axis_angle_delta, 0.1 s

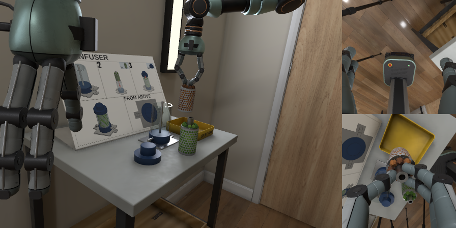R 369 -515 203, 0 0 -100, -96 27 0, 7, tips 0 -11 145, 12 13 146, -12 14 146. L 622 30 188, 0 0 -100, 0 -100 0, 126, tips 0 75 145, 12 -74 147, -12 -74 147. Base. Camera 534 277 297, -14 -95 -27, -99 12 9

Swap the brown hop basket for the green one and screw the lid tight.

right position: -2.3 -2.0 -2.9; rotation: -0.02 0.03 -1.00 2.5; gripper: 0.0; thumb: 0.0 1.5 -0.7; index: 0.0 -1.2 -0.5; middle: 0.0 -1.4 -0.6
left position: 0.0 0.0 0.0; rotation: 0.03 -1.00 0.05 0.1
base: 0.0 0.0 0.0
